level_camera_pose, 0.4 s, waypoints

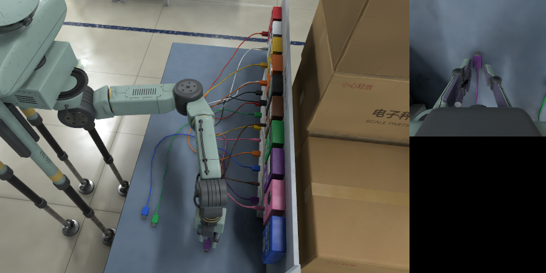R 12 942 265, -4 98 -17, -98 0 18, 28. Base. Camera 975, 0 82 57, 100 0 0
R503735316496598483402500518028 B500500500

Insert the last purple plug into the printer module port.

R503739316497598483402500518028
